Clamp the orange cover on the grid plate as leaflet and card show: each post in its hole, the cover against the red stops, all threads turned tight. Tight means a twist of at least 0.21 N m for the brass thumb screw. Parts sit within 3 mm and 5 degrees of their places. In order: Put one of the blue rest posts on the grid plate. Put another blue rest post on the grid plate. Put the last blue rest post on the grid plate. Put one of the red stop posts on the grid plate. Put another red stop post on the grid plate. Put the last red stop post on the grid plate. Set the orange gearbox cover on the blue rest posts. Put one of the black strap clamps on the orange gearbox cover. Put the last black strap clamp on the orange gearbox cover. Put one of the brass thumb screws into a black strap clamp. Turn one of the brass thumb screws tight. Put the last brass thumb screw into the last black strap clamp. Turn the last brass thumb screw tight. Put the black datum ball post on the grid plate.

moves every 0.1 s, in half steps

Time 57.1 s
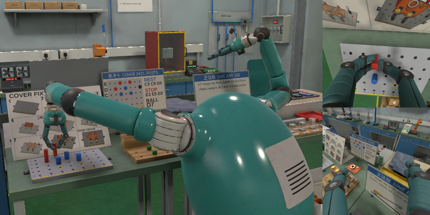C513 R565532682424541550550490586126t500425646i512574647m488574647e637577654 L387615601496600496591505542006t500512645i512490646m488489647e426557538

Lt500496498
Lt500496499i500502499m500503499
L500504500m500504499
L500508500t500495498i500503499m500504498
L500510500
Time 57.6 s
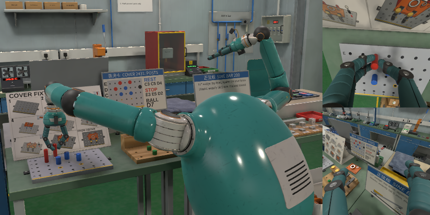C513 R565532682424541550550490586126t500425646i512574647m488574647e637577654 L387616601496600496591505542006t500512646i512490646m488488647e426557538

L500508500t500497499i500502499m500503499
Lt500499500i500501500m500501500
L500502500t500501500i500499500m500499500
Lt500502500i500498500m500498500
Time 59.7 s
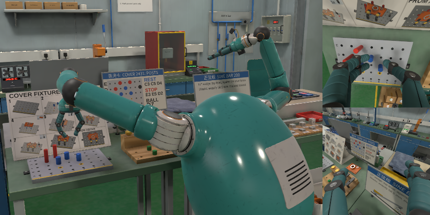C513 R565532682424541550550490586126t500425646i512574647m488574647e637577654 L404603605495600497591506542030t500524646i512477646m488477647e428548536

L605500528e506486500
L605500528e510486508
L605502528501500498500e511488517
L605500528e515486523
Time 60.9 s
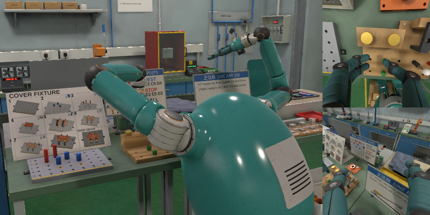C513 R565532682424541550550489586126t500425646i512574647m488574647e637577654 L474603623498600498591503542030t500524646i512477646m488477647e443540556

L605500528e549494551
L603502527501500498500e553496551
L605498528e558494549
L605500528501500498500e563496548
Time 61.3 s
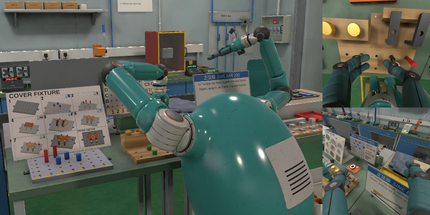C513 R565532682424542550550490586126t500425646i512574647m488574647e637577654 L497603629499600499591502542030t500524646i512477646m488477647e455538567

L605500528
L603502527501500496500
L596506524
L580510521503500499500
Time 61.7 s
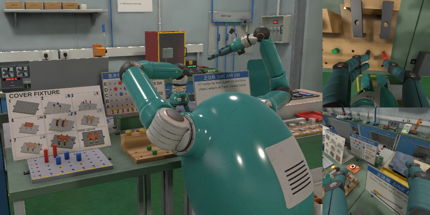C513 R565532682424542550550490586126t500425646i512574647m488574647e637577654 L519604635500600499591500542030t500524646i512477646m488477647e470539577

L551518513
L523524507
L506520502
L502510501
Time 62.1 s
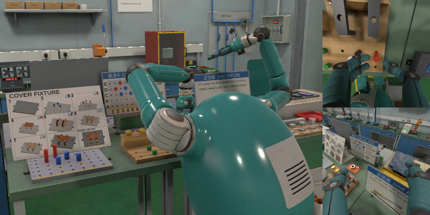C513 R565532682424542550550490586126t500425646i512574647m488574647e637577654 L524608636500600500591500542030t500524646i512477646m488477647e475541580

hold
hold
hold
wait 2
L500508500t500498499i500501500m500502499
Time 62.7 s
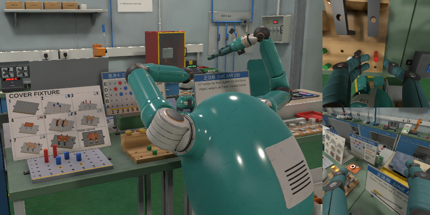C513 R565532682424541550550490586126t500425646i512574647m488574647e637577654 L524608636500600500591500542030t500524646i512477646m488477647e475542580

L501518498t500494498i500504499m500505498
L501528498t500498500i500501500m500502500
L500534500t500495499i500503499m500504499
L500530500t500501501i500501501m500500501
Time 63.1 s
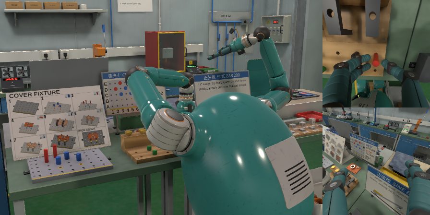C513 R565532682424541550550490586126t500425646i512574647m488574647e637577654 L524614636500600500591500542022t500520645i512480646m488481646e475544581

L500522500t500497500i500503500m500502500
Lt500502501i500500501m500499501
hold
L500500500t500497500i500503500m500503500
Li500505500m500505500
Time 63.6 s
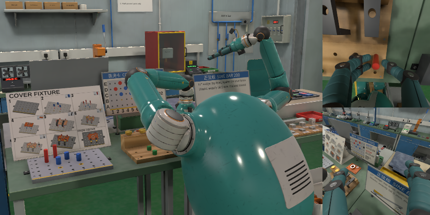C513 R565532682424541550550490586126t500425646i512574647m488574647e637577654 L524616636500600500591500542022t500520645i512481647m488481647e475546581

Lt500495500i500505500m500505500
Lt500496500i500505500m500505500
Lt500496500i500505500m500505500
Lt500499500i500502500m500501500
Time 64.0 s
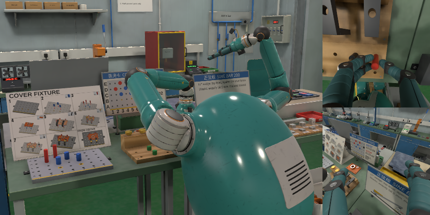C513 R565532682424541550550490586126t500425646i512574647m488574647e637577654 L524616636500600500591500542010t500514645i512487647m488487647e475546581

Lt500495498i500504498m500504498
Lt500491496i500507497m500507497
L500498500t500491496
L500484500m500507498
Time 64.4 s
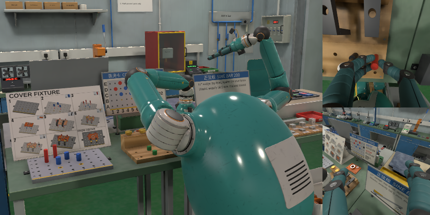C513 R565532682424541550550490586126t500425646i512574647m488574647e637577654 L524616636500600500591500542006t500512644i512490646m488489646e475546581

L500466500i500506498
L498444499t500492497e504470489
L490426498m500507497e503458482
L471416493t500491497i500506498
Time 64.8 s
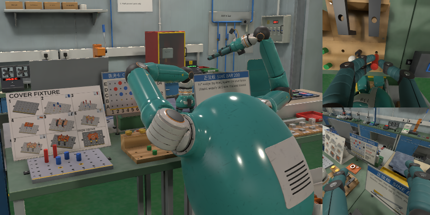C513 R565532682424542550550490586126t500425646i512574647m488574647e637577654 L523605636500600500591500542005t500512644i512490646m488489646e475540579

L451418487m500508497
L427438482i500507497
L411462480t500491496
L402482477
